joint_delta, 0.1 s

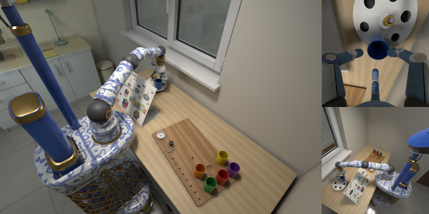R joints -32 69 -24 42 25 73 39, 641 265 872, -2 2 -100, 92 -40 -2, 62, tips 0 -39 141, 34 19 140, -34 19 141. Torso joints 536. Base. Camera -59 -617 1675, 45 55 -70, 78 -63 0

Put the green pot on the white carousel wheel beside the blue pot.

R489414473672516436426501t500500501i500501501m500500500 B500500500
